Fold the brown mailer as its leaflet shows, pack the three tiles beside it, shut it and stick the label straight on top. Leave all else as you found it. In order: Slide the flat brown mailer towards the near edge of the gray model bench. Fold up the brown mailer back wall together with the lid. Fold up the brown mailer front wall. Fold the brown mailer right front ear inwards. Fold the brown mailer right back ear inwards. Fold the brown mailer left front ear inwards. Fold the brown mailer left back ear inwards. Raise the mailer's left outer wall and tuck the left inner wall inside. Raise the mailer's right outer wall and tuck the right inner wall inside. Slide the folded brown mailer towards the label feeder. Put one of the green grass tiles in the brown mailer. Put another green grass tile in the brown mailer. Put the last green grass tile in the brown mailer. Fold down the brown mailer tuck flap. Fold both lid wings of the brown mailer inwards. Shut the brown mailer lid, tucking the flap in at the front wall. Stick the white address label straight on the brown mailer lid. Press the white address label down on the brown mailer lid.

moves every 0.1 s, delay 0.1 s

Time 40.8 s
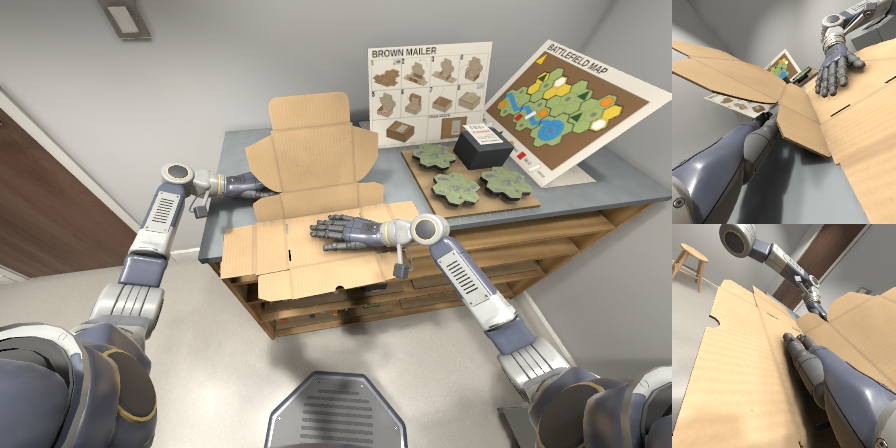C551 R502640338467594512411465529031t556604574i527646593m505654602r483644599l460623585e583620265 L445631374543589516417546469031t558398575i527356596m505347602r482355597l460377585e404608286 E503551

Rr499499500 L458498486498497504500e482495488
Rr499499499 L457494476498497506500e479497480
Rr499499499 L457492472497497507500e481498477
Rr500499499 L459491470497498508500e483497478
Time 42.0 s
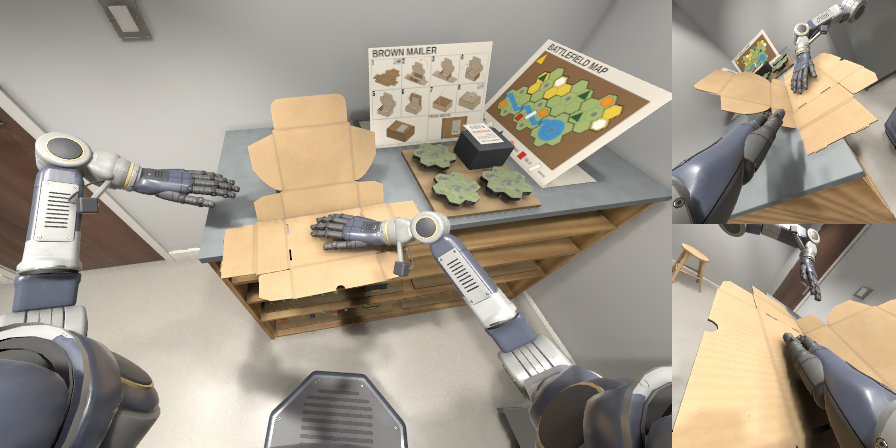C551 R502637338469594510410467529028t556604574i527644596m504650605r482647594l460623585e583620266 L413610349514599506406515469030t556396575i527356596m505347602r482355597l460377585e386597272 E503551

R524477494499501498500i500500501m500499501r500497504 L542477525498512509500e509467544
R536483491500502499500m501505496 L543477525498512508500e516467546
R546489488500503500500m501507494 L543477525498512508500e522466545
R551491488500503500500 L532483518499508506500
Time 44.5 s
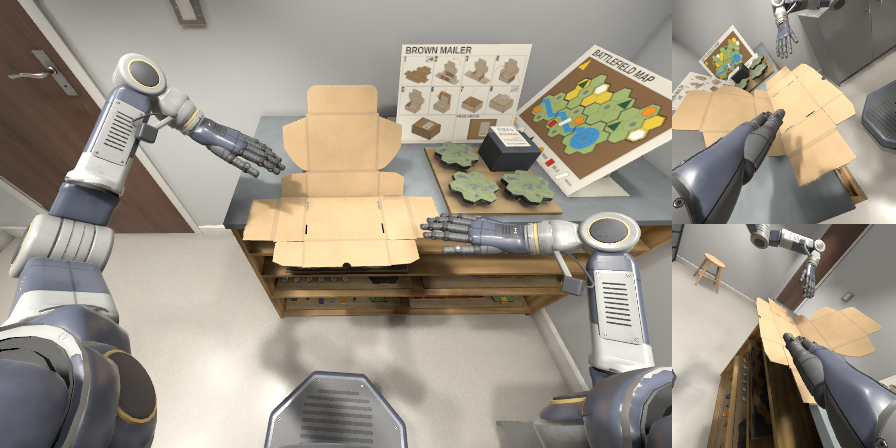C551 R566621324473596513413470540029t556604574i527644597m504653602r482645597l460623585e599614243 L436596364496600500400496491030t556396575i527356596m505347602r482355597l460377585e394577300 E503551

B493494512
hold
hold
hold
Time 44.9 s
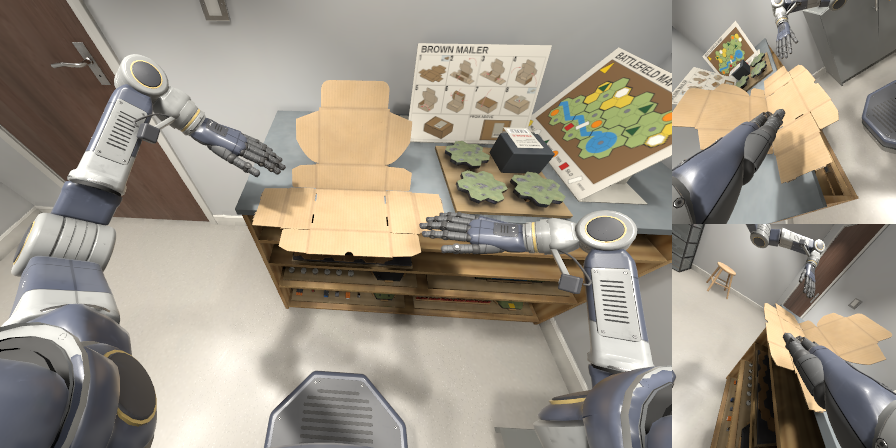C551 R566622324473596513413471540029t556604574i527644597m504653602r482645597l460623585e599614243 L436597364496600500400496491030t556396575i527356596m505347602r482355597l460377585e394577299 E503551

hold
hold
hold
hold
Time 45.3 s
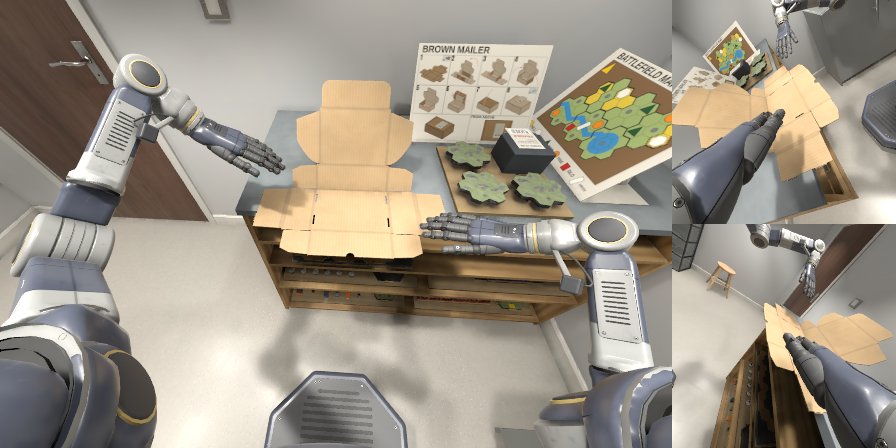C551 R566621324473596513413471540029t556604574i527644597m504653602r482645597l460623585e599614242 L436596364496600500400496491030t556396575i527356596m505347602r482355597l460377585e394577299 E503551

hold
hold
hold
Lt516511504i499502503m500501501
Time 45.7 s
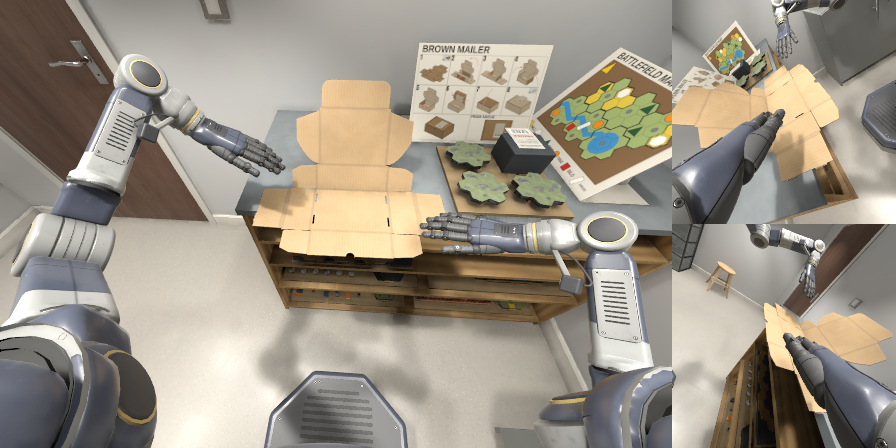C552 R566622324473596513413471540029t556604574i527644597m504653602r482645597l460623585e599614242 L436597364496600500400496491030t556396575i527356596m505347602r482355597l460377585e394577299 E503551

Lt530540518i497507506m500505503r501503502l501500500
Lt521574534i495511509m499515506r503506504l504499499
Lt485599537i495508506m499520504r505511506l507498498
Lt441600519i497507504m499513501r504511505l508498499
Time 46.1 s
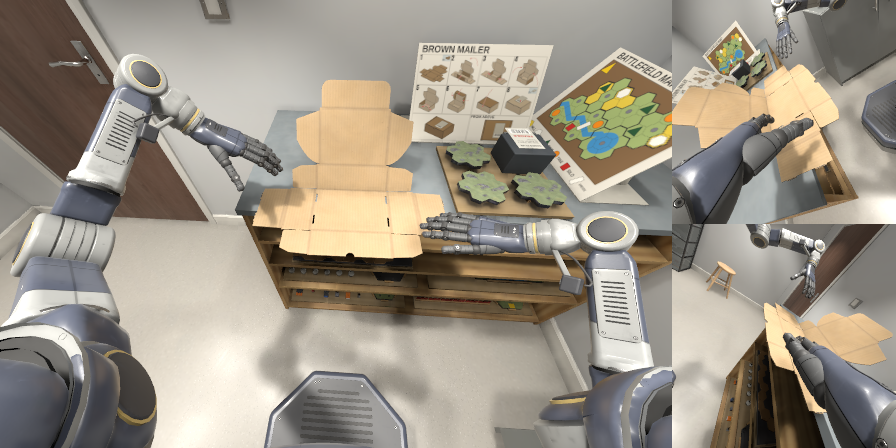C551 R566622324473596513413471540029t556604574i527644597m504653602r482645597l460623585e599614242 L436597364496600500400496491069t583445600i523365604m504357608r484359601l462377585e394577299 E503551

Lt437572501m500505499
Lt457536492m500503500l503499500
Lt482516490
Lt494507494
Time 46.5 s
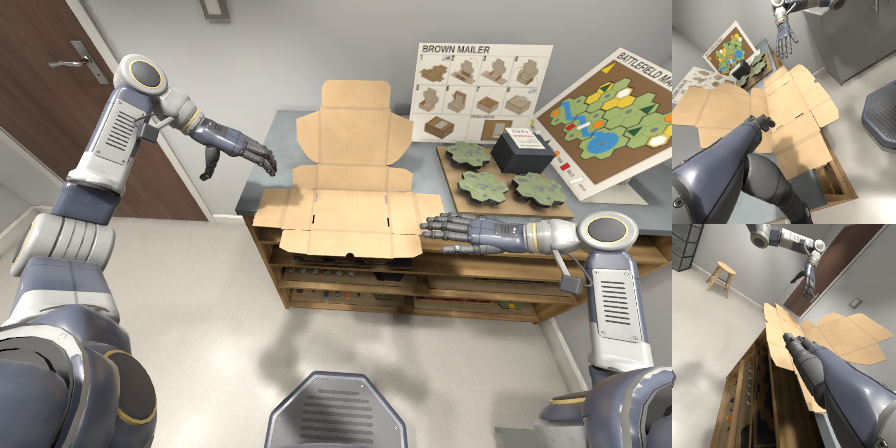C551 R566622324473596513413471540029t556604574i527644597m504653602r482645597l460623585e599614242 L436597364496600500400496491096t519532612i521370607m504368608r487369605l469376584e394577299 E503551

Lt496504496
R501502498 L503500499t499498502i500504504m500505504r500505504l501503504
R510514492501500502500 L519506502500502500500t499489509i500512510m500512510r500513510l503509510
R518528487502499505500 L535511506500503499500t500488509i500512510m500512510r500513510
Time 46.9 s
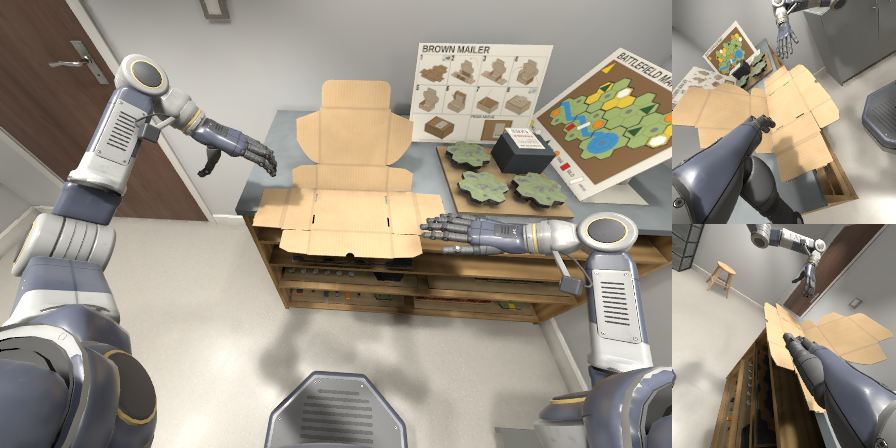C551 R567623323473595513413470540029t556604574i527644597m504653602r482645597l460623585e599614242 L437597364496600500400496491096t515535608i521372609m504372610r487371607l470376585e395577299 E503551

R518535487503499506500 L543513507500503499500t500490507i500513509m500512509r500512509l502510509
R512537490503500506500 L544513507500504499500t500493504i500512508m500512507r500511507l500510508
R504536494502500506500e484510492 L543514507501504499500i500506503m500506503r500505503l500505504e522502514
R498534497502500505500e486508496 L543514507501503499500t500496502i500506503m500505503r500505503l500505504e522501513
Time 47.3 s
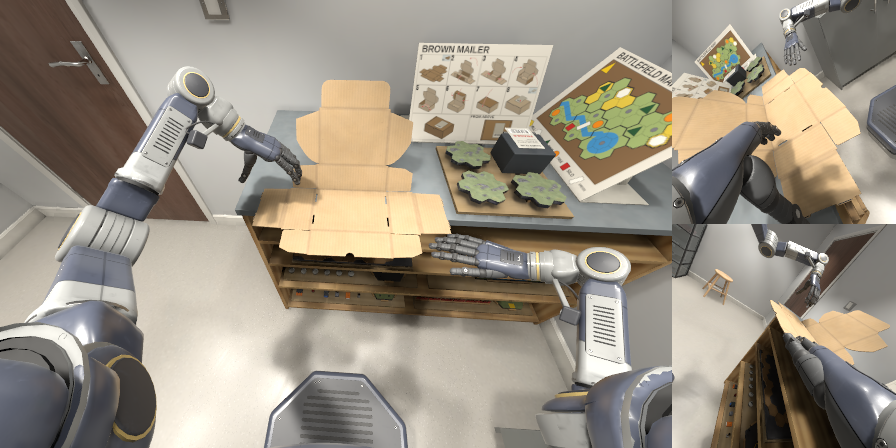C551 R573638319464592517417460538029t556604574i527644597m504653602r482645597l460623585e590621236 L456603368498600499400498497096t515522617i521387621m504387622r487387618l472389597e403580305 E503551

R490530498503499505500e484509498 L542514506500503499500t500496502e524502514
R481525498502499504500e481510498 L541515506500504499500t500495503i500500501m500499500e526502513
R472518498501499503500e479511498 L538518505501503499500t500498501i500504502m500503501
R465512499501499502500e476511498 L534520504501502499500t500502499i500501500m500501500
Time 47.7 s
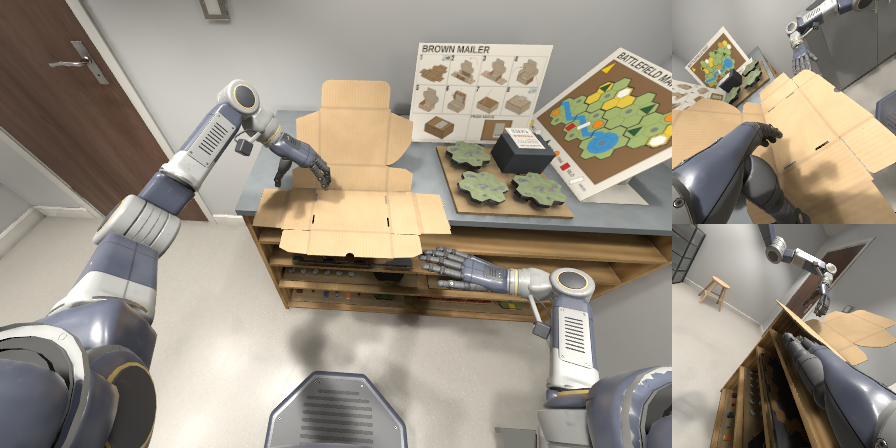C552 R567651318457588519419453536029t556604574i527644597m504653602r482645597l460623585e582625234 L475610371499600499400499502096t515517620i521390622m504389623r487390620l472393600e413580311 E503551

R460507498501499501500e472511498 L527523502500502500500t500495501i500504501m500503501
R458503498 L519524500t500487504i500505502m500503501
R456500498500499500500e459511502 L511521499t500499501i500499500m501500500
R455499498e446510508 L505517499501500499500t500496501i500502500m500501500
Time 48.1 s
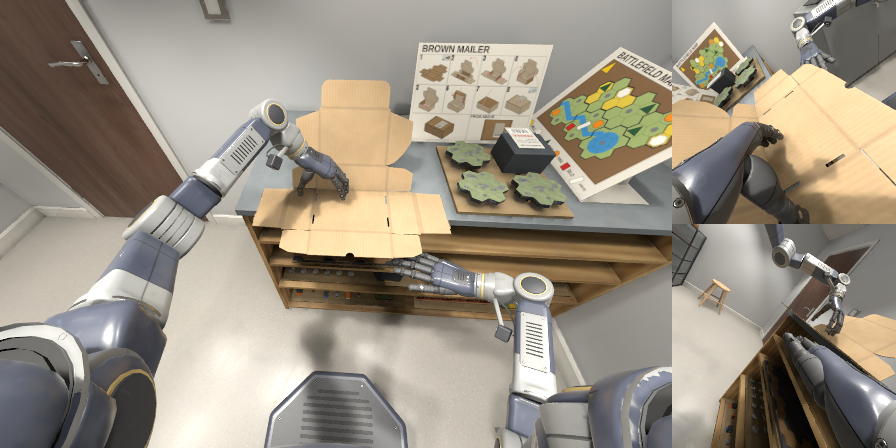C552 R549654318456588519420452535029t556604574i527644597m504653602r482645597l460623585e569630232 L486621372498600499400498505096t515510623i521395624m504393624r487390620l472393600e422583313 E503551

R455499499e439507511 L502514499t500506498i500496498m500498499
R458500498500499500500e446502508 L500511499
R474500497e471499502 L499510499t500504499m499497500
R493500499 Li500498499m499496500
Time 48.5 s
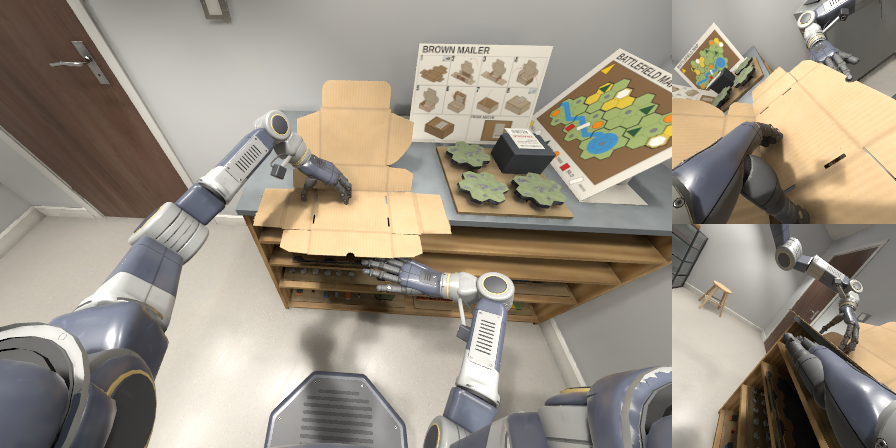C551 R531654318455588519419452533029t556604574i527644597m504653602r482645597l460623585e545633237 L487625373501600501400501505096t515514621i521392623m504392622r487390620l472393600e423586313 E503551

Lt500495501i500501500m500498500
Lt500489503i500505502m500500501
Lt500485503i500507502m499501501
Lt500484504i500506502
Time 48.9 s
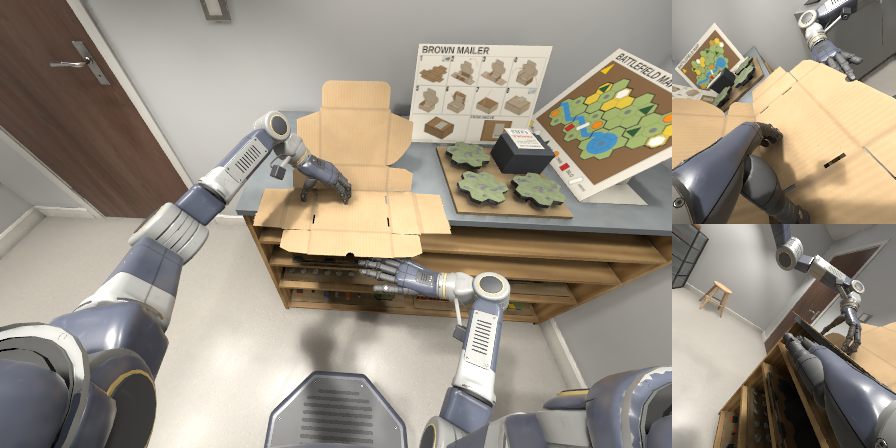C551 R530654318456588519419452533029t556604574i527644597m504653602r482645597l460623585e543633237 L487625373501600501400501504096t515514622i521394623m505392622r487390620l472393600e423587313 E503551

hold
R501500501 Lt500489502m499503502
Lt500493501i500501500m499502502
R500500500 Lt500497501i500499500m499501502
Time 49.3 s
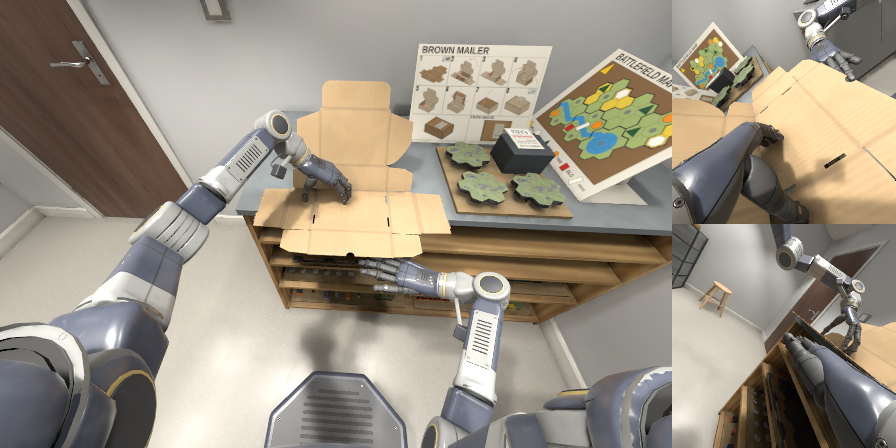C551 R531654318455588519419452533029t556604574i527644597m504653602r482645597l460623585e543633237 L487625373500600501400500505096t515510623i521397624m505392622r487390620l472393600e423586313 E503551

Lt500500501i500498500m499500502
Lt500501500i500497499
R498492498 Lt500502499i500497499m499498501
R493478493 Lt500503499
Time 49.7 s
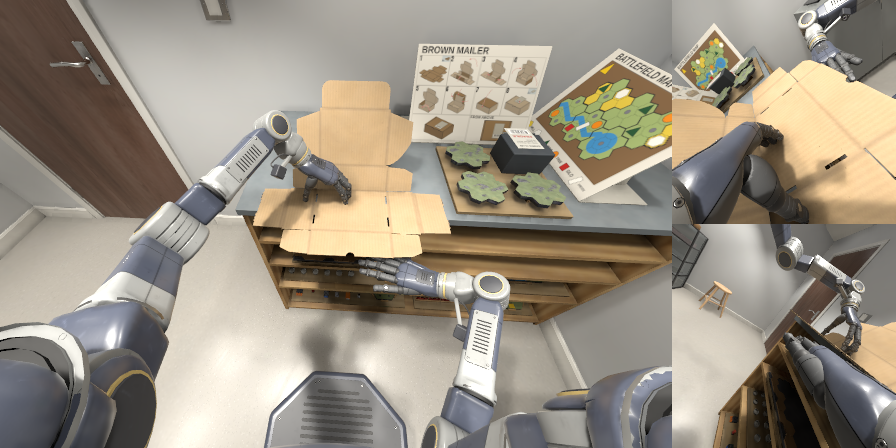C551 R530654318455588518419452534029t556604574i527644597m504653602r482645597l460623585e543633237 L487625373501600501400501505096t515510623i521394624m505394623r487390620l472393600e423586313 E503551

R489472492
R489476495499501499500e494499498 Lt500501500
R490480498499502498500e500500497
R490480500500501497500e504501498
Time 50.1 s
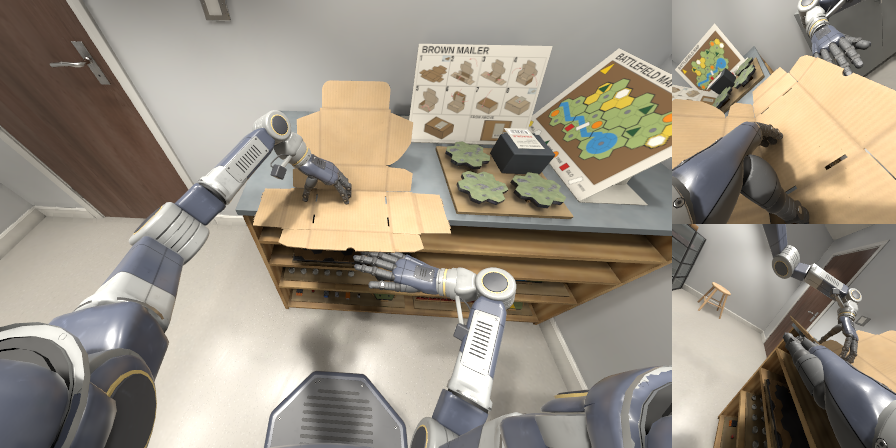C551 R526643315457588518419453535029t556604574i527644597m504653602r482644598l460622586e539632236 L488624373501600501400501505096t515512623i521393623m505394623r487390620l472393600e423586313 E503551

R489479503500501497500 Lt501501499
R490479506499502497500l499501498 Lt501502499
R490479508499502497500l499502498
R490480511499501497500 Lt500499500i500501500m499498501
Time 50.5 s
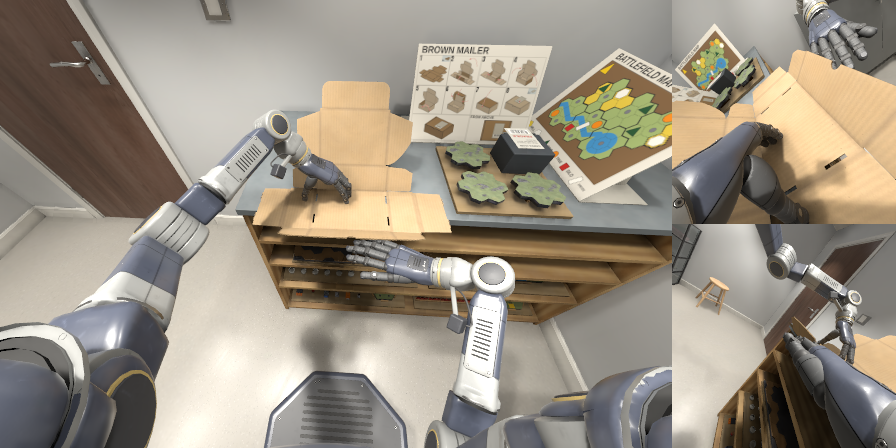C551 R522635317461591517418458538029t556604574i527644597m504653602r482644598l461621587e544633236 L488624373501600501400501505096t515512622i521393623m505394623r487390620l472393600e423586313 E503551

R489482514499501497500 Lt500497501i500502501m499499501
R489484517500502497500l498502497
R492486519500502498500 Lt500495502i500502501
R496490520499501498500 Lt500496501
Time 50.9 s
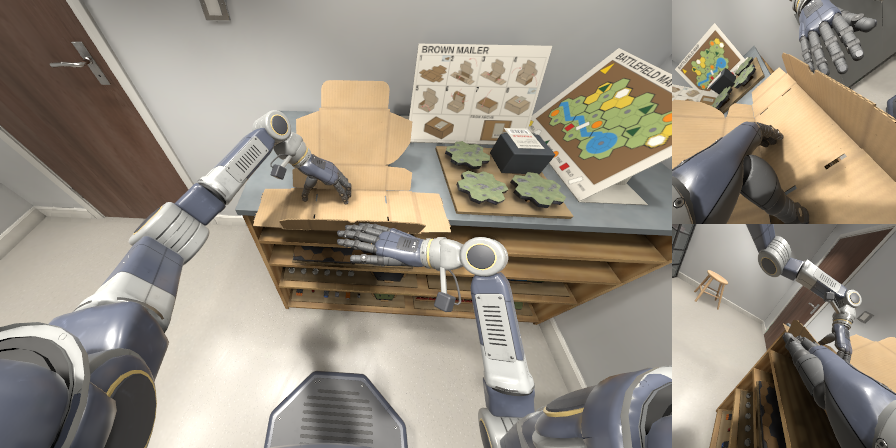C551 R517627323466593517417462541029t556604574i527644597m504653602r482644598l462620588e568631242 L487624373501600501400501504096t515511622i521394624m504393623r487390620l472393600e423586313 E503551

R500495521499501498500l496504494 Lt501498501i500500499
R501498521499501498500l496504494 Lt501499500m500499501
R502500520499501498500 Lt500501500i500498499
R502503518499501498500l496502497 Lm500498501
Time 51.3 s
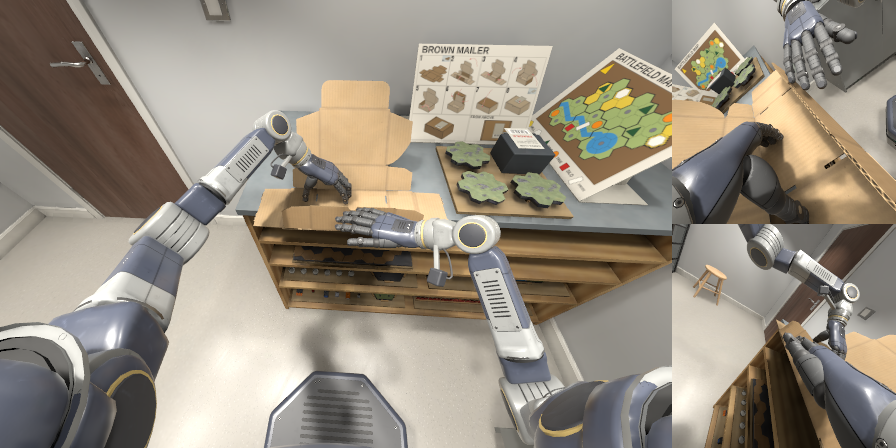C551 R517625332469594515416466542029t556604574i527644597m504653602r482644598l461623584e580625254 L487625373501600501400501505096t515511623i521395623m504393623r487390620l472393600e423586313 E503551

R502506516499500498500l496502498 Lt500502499i500498500
R502507515
R502508512499501499500l496501498 Lt500503499
R501509509499501499500 Lt501500500i500501500m500499501
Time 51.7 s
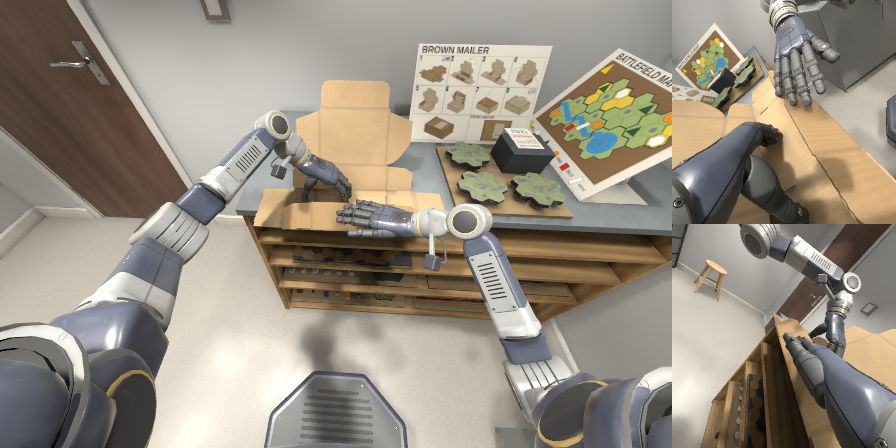C551 R518627339472595514415468542029t556604574i527644597m504653602r483645597l458627580e583622261 L487625373501600501400501504096t515511622i521392623m504393623r487390620l472393600e423586313 E503551

R501508507l499499502 Lt500498501i500502501
R500507505l501497504
R500506504l502496505
Rr496498502l502497504
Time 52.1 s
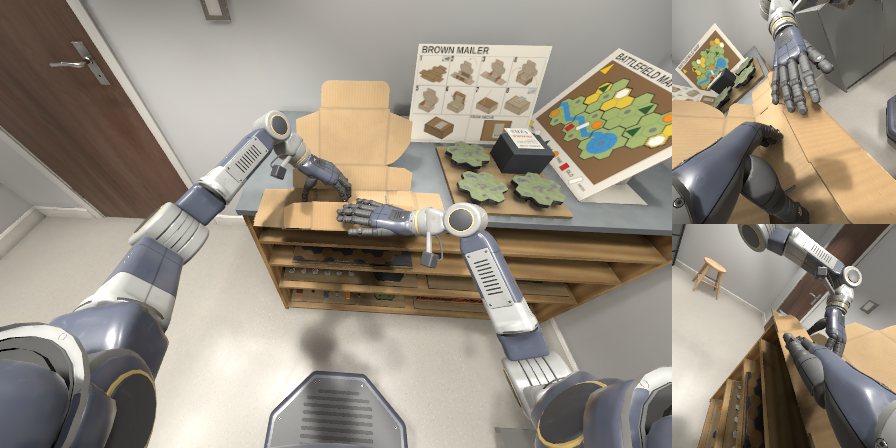C551 R518630342472595515415468542029t556604574i527644597m504653602r486646595l457626581e583622262 L487625373501600501400501504096t514512623i521394624m504393623r487390620l472393600e423587313 E503551

Rr495498503l503496505 Lt501499500i500499499
Rl503496505 Lt501500500m500498501
Rr494498503l503496506 Lt501501500
Rl504496506 Lt501500500
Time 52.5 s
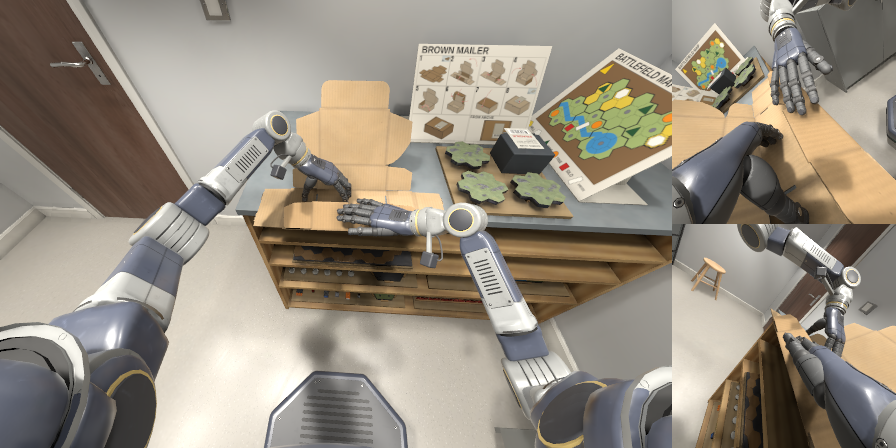C551 R518630342471594516415467541029t556604574i527644597m504653602r487646596l458625582e582622262 L487625373501600501400501504096t514512622i521393623m504393623r487390620l472393600e423587313 E503551

Rr493498502l504496506 Lt501498501i500501501m500499501
Rr492499501
Rr491498501l504495506
R499500489498500499500r491498502l504495507e501501494 Lt501499500
R498492470498500501500r490498502e495508479 Lt501500500i500499500
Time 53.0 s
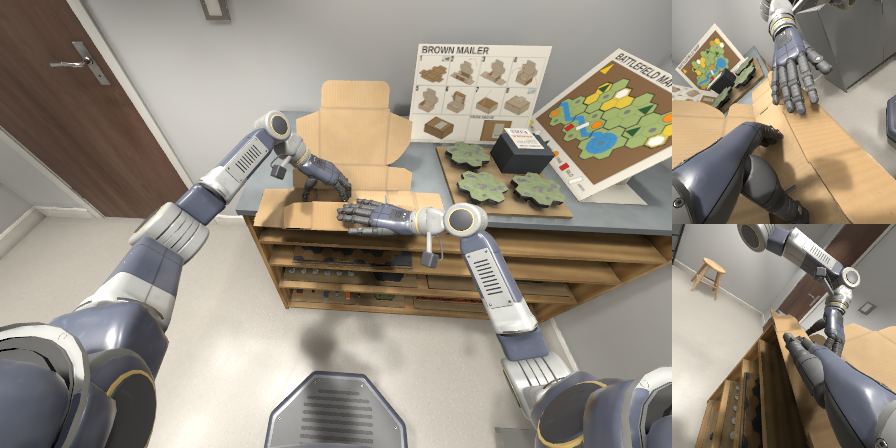C551 R518630342471594516415467541029t556604574i527644597m504653602r486646597l458625583e582622262 L487625373501600501400501504096t515512623i521394624m504393623r487390620l472393600e423587313 E503551

R500495456499500503500r492497502l506494508e481517462 Lt500501499i500499499m500498501
R503504452501500505500r500499500
R510507459501498503500r504501499 Lt500502499i500500499
R518505470499496499500r505502498l498502497
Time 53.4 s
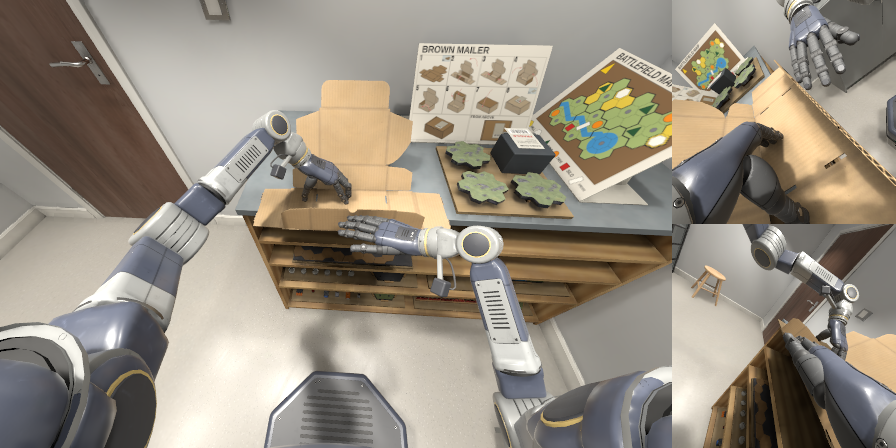C551 R518629326466593518417462541029t556604574i527644597m504653602r477642599l463619590e572629245 L487624373501600501400501504096t515512622i521395624m504393623r487390620l472393600e423586313 E503551

R526501481497494493500r504502499l497503496
R533491490495493488500
R537483495494493484500r501500500l498502497
R537481497494494484500
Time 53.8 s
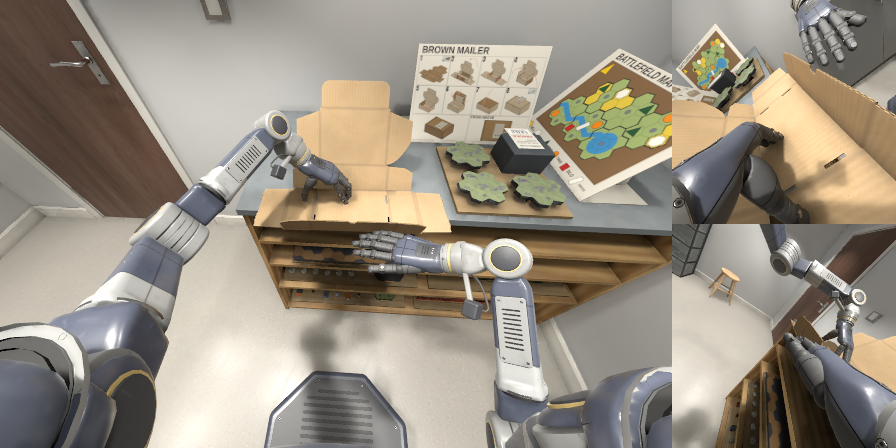C551 R530628317474596513411471536029t556604574i527644597m504653602r482645597l461622587e574629242 L488625373502600501400502504096t515513622i521395624m504393623r487390620l472393600e423587313 E503551

R536481497494494484500
R536481497494494484500e545464526 Li500496498
R536481497494494484500e548454520
R536482497494494483500e548445514
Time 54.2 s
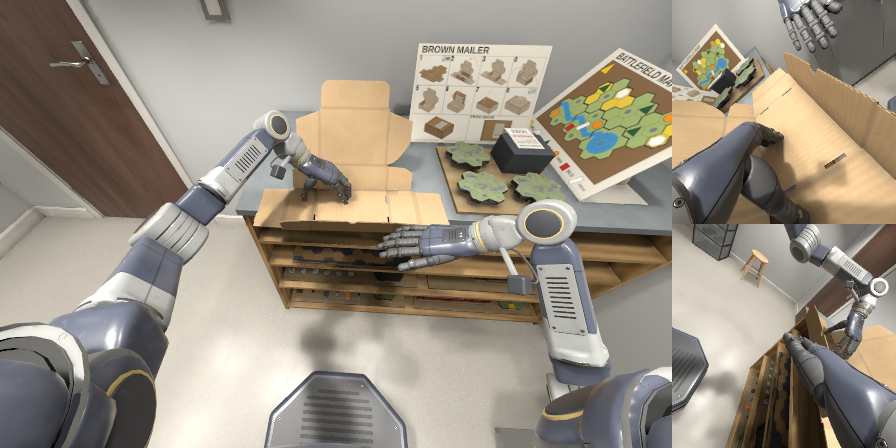C551 R547620316497600503404497528029t556604574i527644597m504653602r482645597l460623585e596615254 L487624373502600501400502504096t515513622i521395625m504393623r487390620l472393600e423587313 E503551

R528486497495496487500e535453508
R513494499498498494500e516477503
R502499500
hold
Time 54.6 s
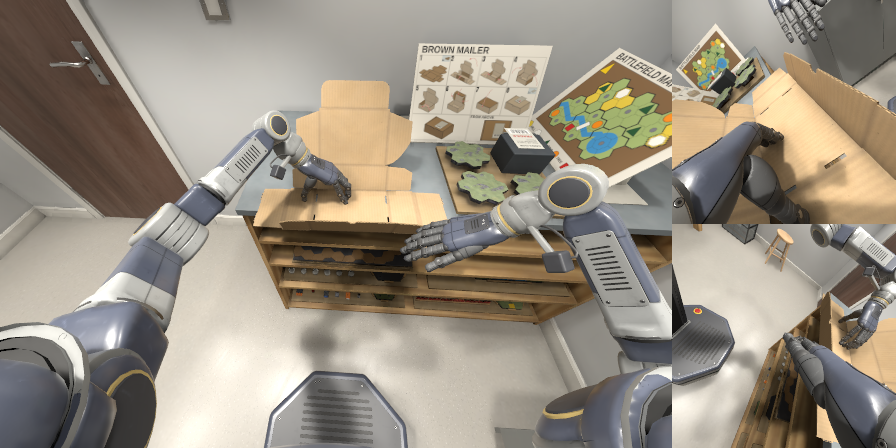C551 R559614314515599497404516521029t556604574i527644597m504653602r482645597l460623585e611597258 L487624373502600501400502504096t515513622i521395624m504393623r487390620l472393600e423587313 E503551

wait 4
R499501500
hold
hold
hold
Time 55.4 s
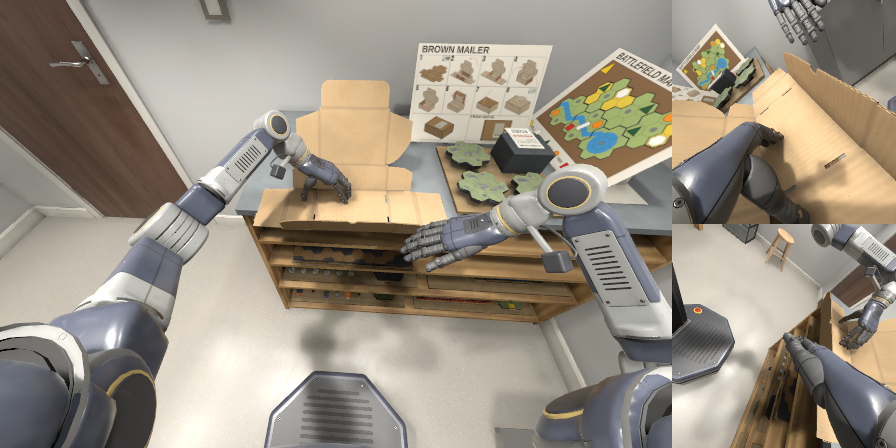C551 R559614315515599497404516521029t556604574i527644597m504653602r482645597l460623585e611597258 L487624373502600501400502504096t515513622i521395624m504393623r487390620l472393600e423587313 E503551

Rt504498500i500499500
Rt523479509i498496503m500497502r500499501
Rt529446526i496492507m500494504r502496503l502501500
Rt510414538i495490508m500483506r503493505l505501500
Rt467397533i496490507m500482504r504492504l508501500
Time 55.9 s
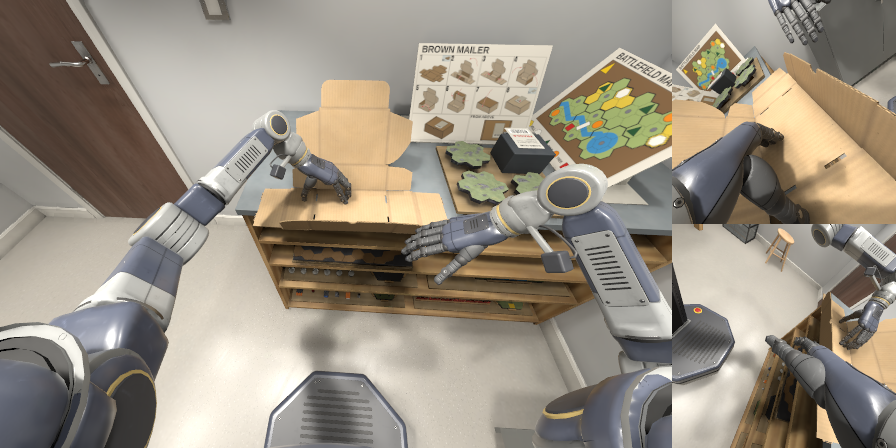C551 R559614315515599497404516521055t581573590i524638602m504648605r483642600l461624584e611597258 L487624373502600501400502504096t515513622i521395624m504393623r487390620l472393600e423587313 E503551

Rt435409512m500488501r503491503l507501499
Rt445441495m500496499
Rt468471488m500498499r501496501l502501499
Rt487489492
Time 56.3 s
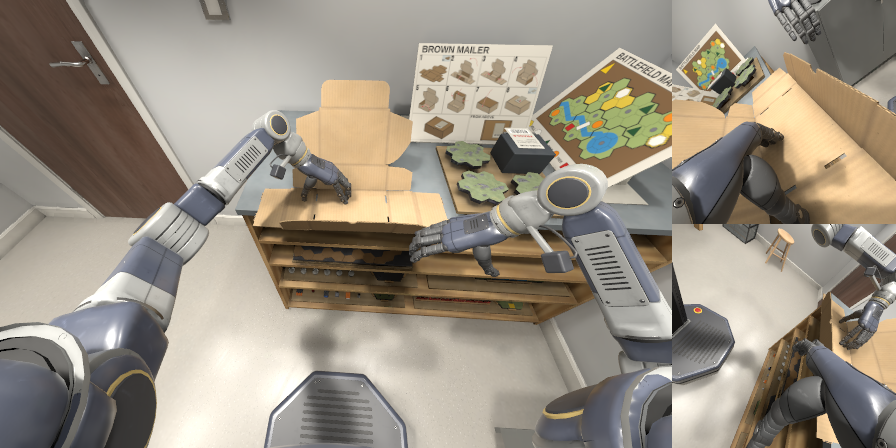C551 R559614315515599497404516521096t524470612i521630607m504633608r487632604l468625584e611597258 L487624373502600501400502504096t515513622i521395624m504393623r487390620l472393600e423587313 E503551

hold
Rt496499498
R500503505501500499500t499505504i500493506m500493506r500493506l502494507
R499513517506498495500t500512509i500488510m500488510r500488510l503490511
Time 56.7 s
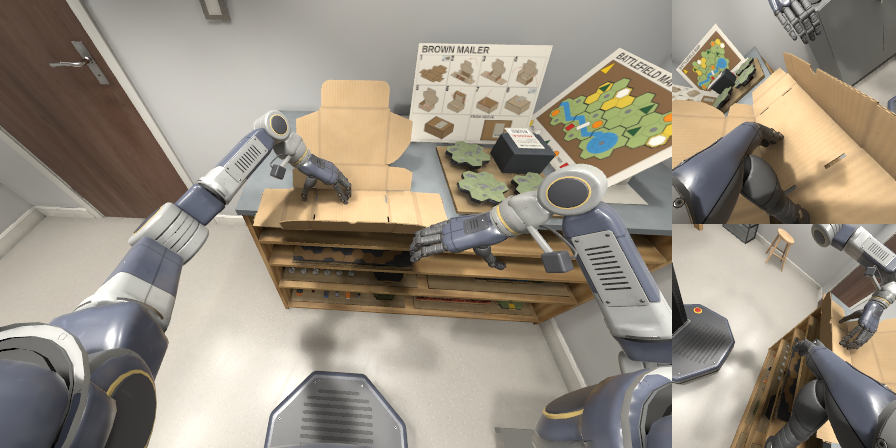C551 R559614315516599497404516521096t515464607i521630607m504631608r487631604l469625583e611597258 L487624373502600501400502504096t515513622i521395624m504393623r487390620l472393600e423587313 E503551

R498517528508497493500t500512509i500488510m500488510r500488510l502490511
R499510533505498496500t500509507i500488509m500488509r500488509l501489509
R500502534502499499500t500505503i500489507m500489507r500489507l500494505
R499499534t500504502i500493504m500494503r500495503l500495504
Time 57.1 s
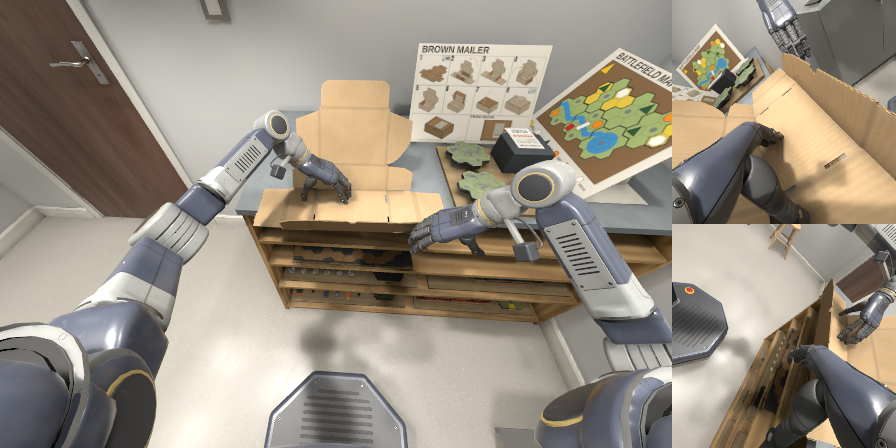C551 R559619327522597505404521520096t515477617i521616619m504616620r487616616l472612597e609597263 L487624373502600501400502504096t515513622i521395624m504393623r487390620l472393600e423587313 E503551

R497500533500499500500t500504502i500495503m500495503r500496503l500497503e495486527
R494501532499498500500t500505503i500498501r500498501
R490501531498497500500t500502502i500497501m500499501
R485501529498496500500t500504501i500494502m500496501
